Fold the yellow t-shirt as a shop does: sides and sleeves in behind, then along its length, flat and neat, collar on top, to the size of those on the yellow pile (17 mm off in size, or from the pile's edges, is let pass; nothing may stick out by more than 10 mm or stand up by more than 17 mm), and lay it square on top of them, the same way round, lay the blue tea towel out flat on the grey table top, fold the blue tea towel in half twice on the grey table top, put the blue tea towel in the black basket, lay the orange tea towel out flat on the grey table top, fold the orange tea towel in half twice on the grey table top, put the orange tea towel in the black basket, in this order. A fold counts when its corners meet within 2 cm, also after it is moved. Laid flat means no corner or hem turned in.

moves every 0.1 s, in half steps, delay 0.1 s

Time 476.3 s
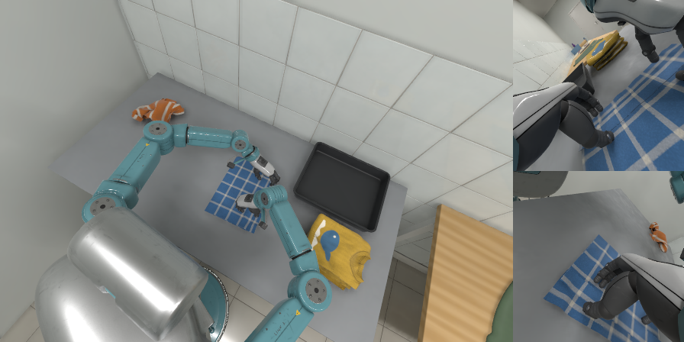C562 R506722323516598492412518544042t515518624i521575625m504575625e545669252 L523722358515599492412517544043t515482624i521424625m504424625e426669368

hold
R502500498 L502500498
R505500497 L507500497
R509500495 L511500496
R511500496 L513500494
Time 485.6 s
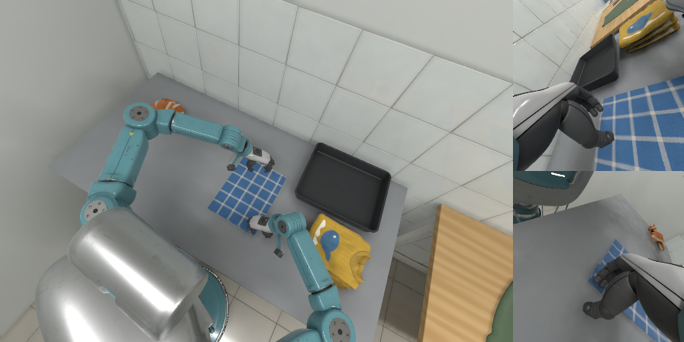C562 R518723303512599494413514547042t515518624i521575625m504575625e557672230 L515706362503600500400503493043t515482624i521424625m504425625e418651370

R501484506
R501472510
R499466510i500499499m500500499
R501466508
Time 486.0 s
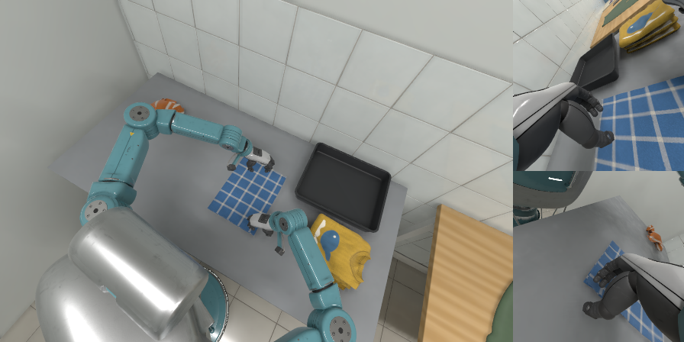C562 R518719304512599494413513547043t515518624i522577626m504576626e557671231 L515706362503600500400503493043t515482624i521424625m504425625e418651370

R501472506
R499484504498500500500m500499500
R500494502
hold
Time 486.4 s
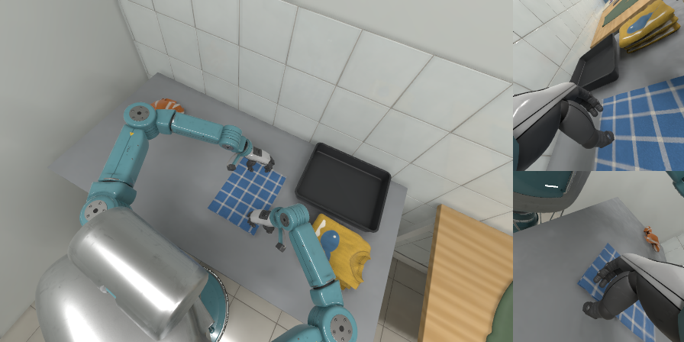C562 R518714305512599493413514547042t515518624i522575625m504576625e557668233 L515706362503600500400503493043t515482624i521424625m504425625e418651370

hold
hold
hold
R502502500
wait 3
R500500502500502500500
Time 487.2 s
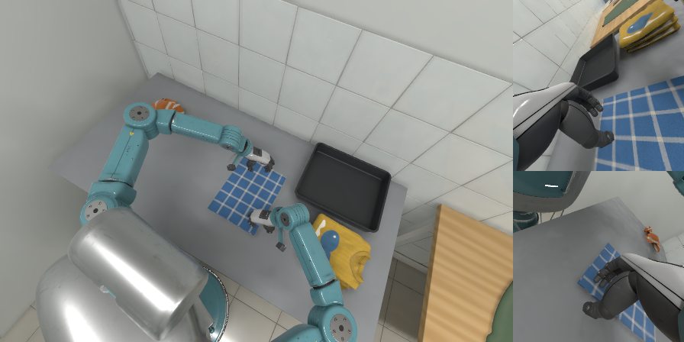C562 R518714306512599493413514547042t515518624i522575625m504575625e557668233 L515706362503600500400503493043t515482624i521424625m504425625e418651370

R502498502500504500500 L498500500500498500500
R501496504502508500500 L496500499500496500500
R503494508502512500500 L492500499500494500500
R502494510502516500500 L490500499500492500500
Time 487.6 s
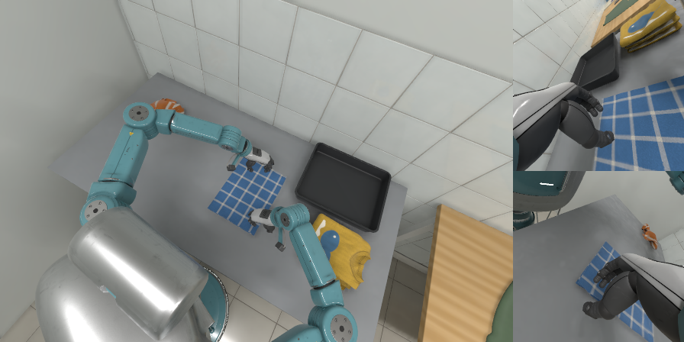C562 R518713306512599493415514551042t515518624i522575625m504575625e557668233 L515706362503600500400503491043t515482624i521424625m504425625e418651370

R504492515502520500500 L486500498500488500500
R506492517502526500500 L484500498500486502500
R505492519502528502500 L482500497500484502500
R507494521502530502500e502488500 L482500497500484500500
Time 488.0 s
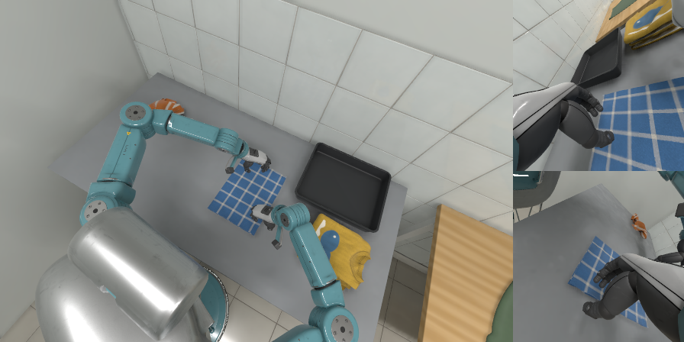C562 R519712310510599492424513564042t515518624i522575625m504575625e557667233 L511706362502600500402502482043t515482624i521424625m504425625e415651371

R507494521502530500500 L480502497500484500500
R507494521502530500500 L480502497500484502500
R505494521502530500500 L480500497500484502500
R505496519502532500500 L480500497500484502500
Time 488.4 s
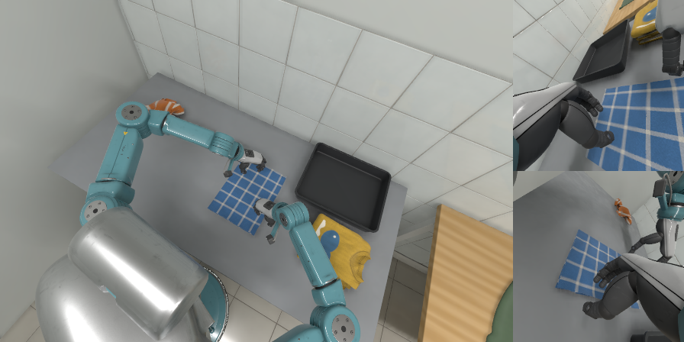C562 R521711314507599491440511579042t515518624i522575625m504575625e557665233 L507706361502600501404502471043t515482624i521424625m504425625e413651371

R505496519502532500500 L480502497500484500500
R507498521502530502500 L480502497500484500500
R507498521504530503500 L480502497500484500500
R507498521504530501500 L480502497500484502500
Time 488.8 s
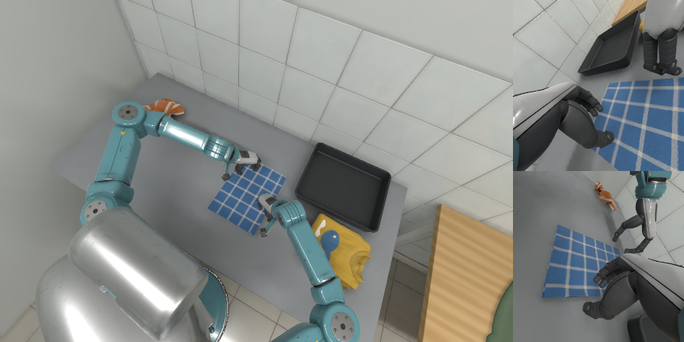C562 R522710319504599491460510591042t515518624i522575625m504575625e557664235 L503706360502600501409502459043t515482624i521424625m504425625e410651371

R505498519502530500500 L480502497500484502500
R505500519502532500500 L480502497500484502500
R505500521502532500500e494490511 L480502497500484500500e494494499
R505500521502530500500 L481502495500484500500
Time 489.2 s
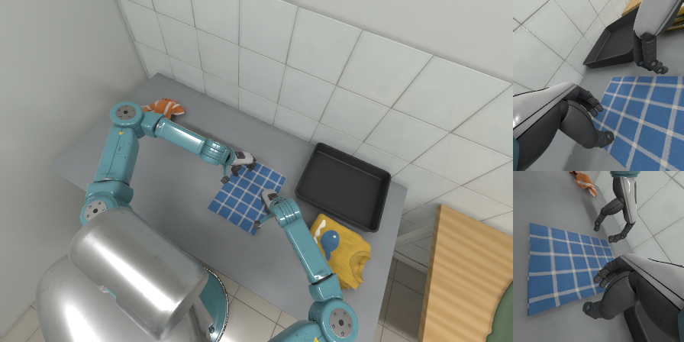C562 R523710323502600492482508598042t515518624i522575625m504575625e556663236 L499707360501600501414501449043t515482624i521424625m504425625e408651371

R505500519502530500500 L479502495500482502500
R505502519504530501500 L478508497498480502500
R505504519504528501500 L480510497498480502500
R505508519502528498500 L481514495500478502500
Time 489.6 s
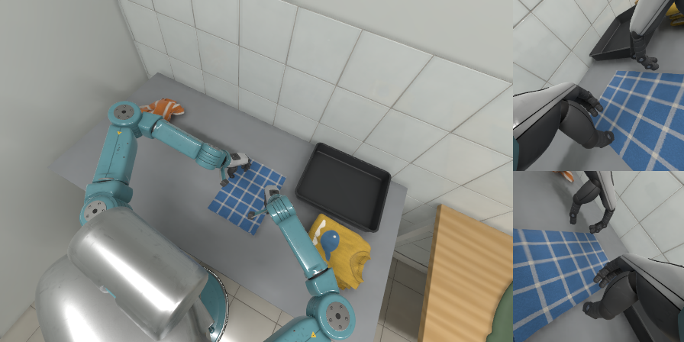C562 R524710327500600494504506600042t515518624i522575625m504575625e555662239 L494708359500600500422500437043t515482624i521424625m504425625e407651371

R505512519502528498500 L479516495500478502500
R505514519504526499500 L479520495498478502500
R503516519504526499500 L481522495498480502500
R504516517502524500500 L482520495500482500500
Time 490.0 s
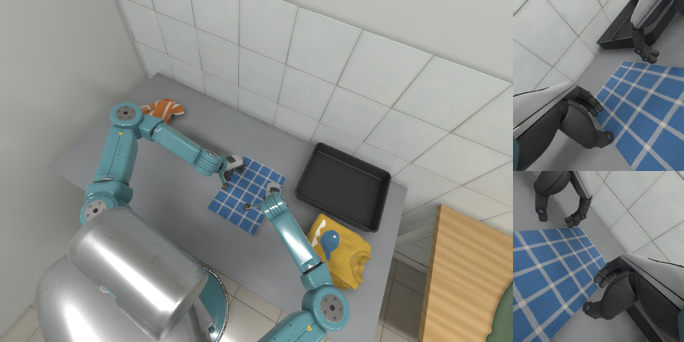C562 R525712331499600496524504597042t515518624i522575625m504575625e552664243 L490711358499600499433499425043t515482624i521424625m504425625e407652371

R504514515502520500500 L484518498500484500500
R502512510502516498500 L486514498500486502500
R501510508502512498500 L490512497500490502500
R501506504500508500500 L494508497500494500500
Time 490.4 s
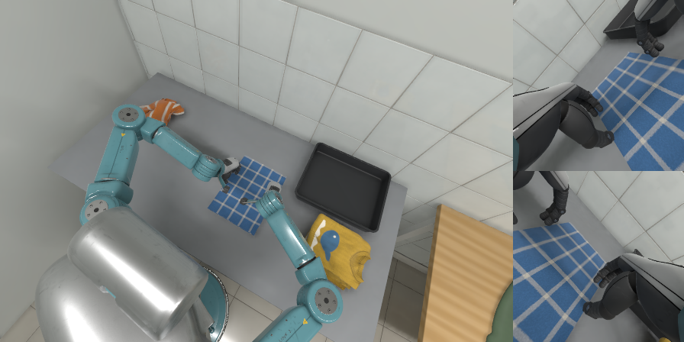C562 R526715334499600498538503593042t515518624i522575625m504575625e550666246 L486715357499600499442498418043t515482624i521424625m504425625e408654371

R502502502500506500500 L496504499500496500500
hold
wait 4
L502500498
hold
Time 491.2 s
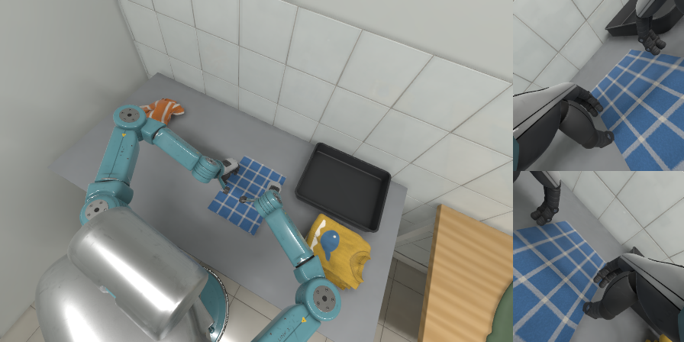C562 R526716335499600498541502591042t515518624i522575625m504575625e549666247 L486716357499600499444498417043t515482624i521424625m504425625e408655371

hold
hold
R500514500e500500500 L500514502
R500530502 L502528502
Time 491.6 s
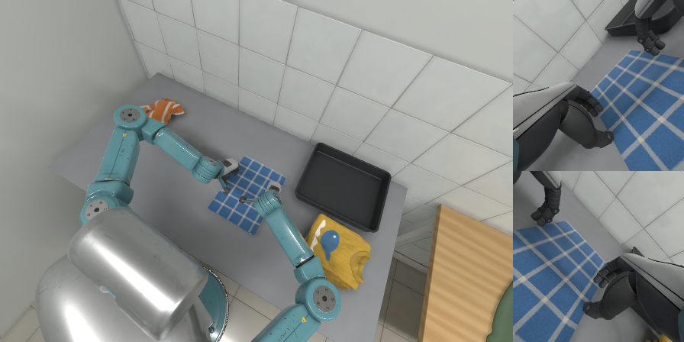C562 R526716335499600498541502591042t515518624i522575625m504575625e549666247 L486716357499600499444498417043t515482624i521424625m504425625e408655371

R500536502502498502500 L502534502498500500500e504508501
R500532502 L500532502
R500518500 L500518500
hold
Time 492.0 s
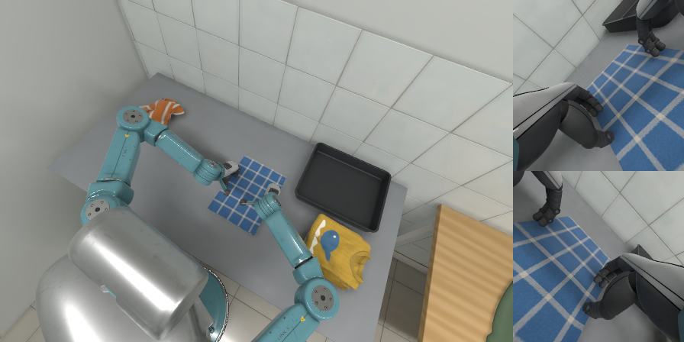C562 R526722335499600498540502591042t515518624i522575625m504575625e549669247 L486721357499600498444498417043t515482624i521424625m504425625e409657371

R500500500
hold
L500502500
R500504500 L500504500
R500506500 L500506500
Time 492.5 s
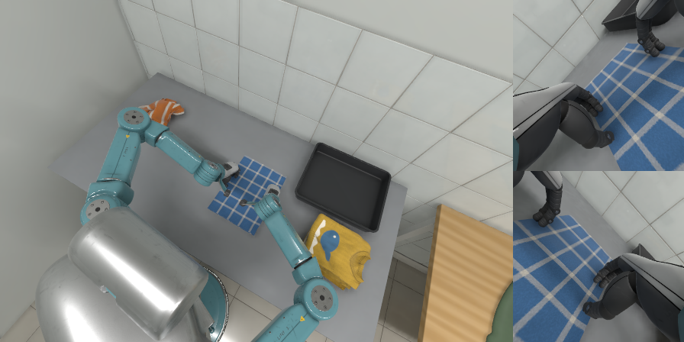C562 R526723335498600498540502592042t515518624i522575625m504575625e549670247 L486723357499600498444498417043t515482624i521424625m504425625e409657371

R500508500 L500508500
R500508500 L500508500
R500508500i499500500 L500510500t500499500
R500508500498500500500m500501501 Lt500495500i500502500m500501500
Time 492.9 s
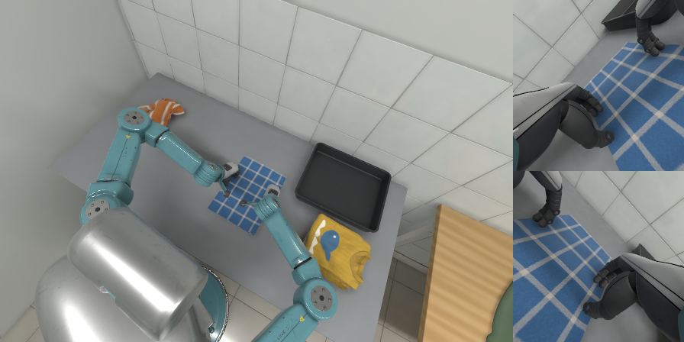C562 R526724335499600499540501592042t515518624i522575625m504575625e549670247 L486724357499600498444498417043t515482624i521424625m504425625e409658371

Lt501491499i500504500m500502500
Lt501490499i500506500m500503500
Rt500500501i500501501m500502501 L498508498t500494499i500504500
R500510498 Lt500498500m500502500
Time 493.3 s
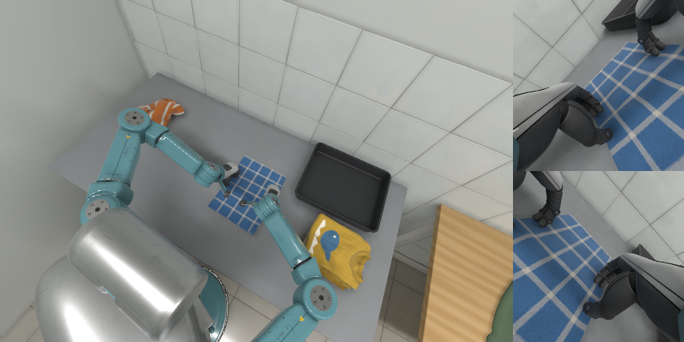C562 R526724335499600499540501592041t515518624i521575625m504574625e548670247 L486724357500600499444499417033t516475624i521427625m504427624e409658371

Lt500501500
Rt500501500m500502501 Lt500502501
Rt500504500i500496500m500498501 Lt500501500m500501500
R500510500t500506500i500494500m500495501 Lt500496499i500504500m500503500
R500508500i500493500m500495500 Lt500494499i500505500
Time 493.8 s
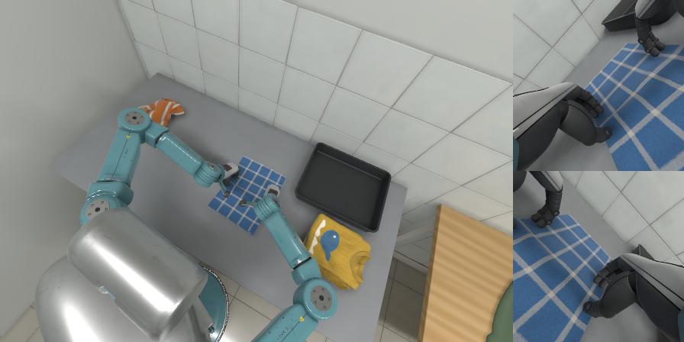C562 R526724335499600499540501592039t515520625i521574626m504574625e549670247 L486724357500600499444499417030t516474624i521429625m504429624e409658371

Rt500506500i500493500m500494500 Lt500494499m500503500
Rt500506500i500493500m500494500 L498508500t500495499i500504499m500502500
Rt500506500i500493500m500495500 Li500504500m500503500
Rt500506499i500492499m500495500 Lt500497500
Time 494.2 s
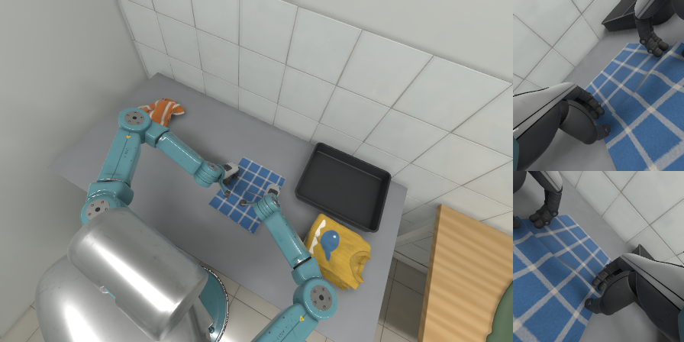C562 R526724335499600499540501592026t515526625i521566626m504566625e548670247 L486724357500600498444499417020t516468622i521433624m504432624e409658371

Rt500506499i500492499m500495500 L498508500m500502500
Rt500506499i500492499m500495500 Lt500497500i500503500m500502500
Rm500495500 Lt500497500m500503500
Rt500504500i500494500m500495500 Li500503499
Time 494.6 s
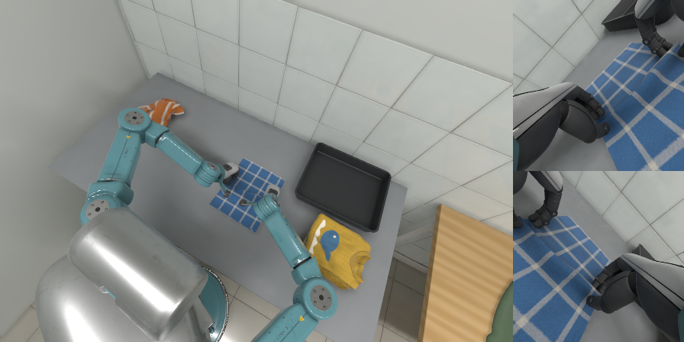C562 R526724335499600499540502592012t515532624i521558626m504560625e548670247 L487724357500600498444499417016t516466623i521436624m504434624e409658371

Rt500504500i500495500m500495500 Lt500497499i500503499m500503500
Rt500504500i500494500m500495500 Lt500496499i500503499m500503500
R500510498t500505500i500493499m500495500 Li500503500
Rt500506500i500492499m500495500
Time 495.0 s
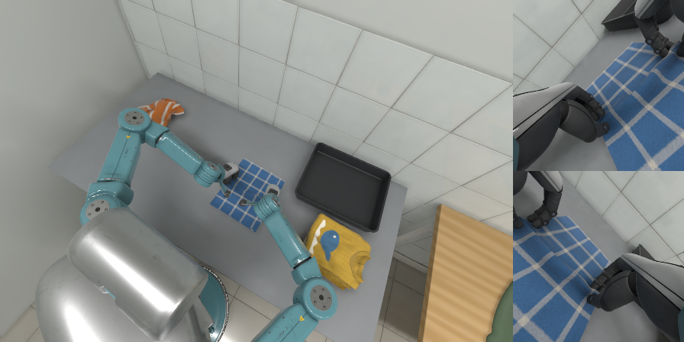C562 R526724335499600499540501592006t515533625i521555626m504554625e548670247 L487724357500600498444499417013t516465623i521438624m504436624e409658371

R500510498t500502499i500497499m500495500 Lm500502500
Rm500494500 Lm500503499
R502508498t501508498i499495498m500499499 Lt500496499i500503499
Rt501513497i499493497m500499498
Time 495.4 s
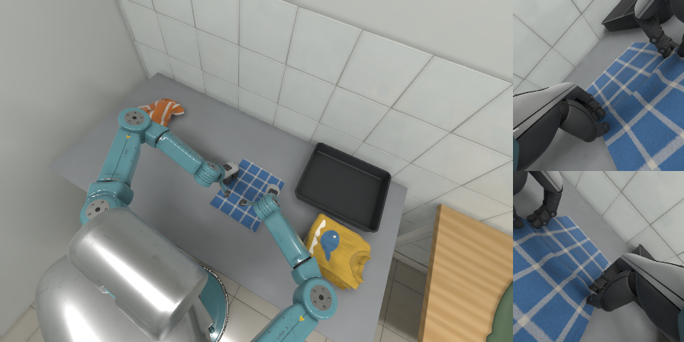C562 R526724335499600499540502592003t514531625i521551626m504549626e548670247 L486724357500600498444498417012t516465623i521439624m504437624e409658371

Rt502517496i499492497m500499498
Ri499492497
R502510498
hold
L498510500
hold
L498508500
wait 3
R502508500
hold
L498510500
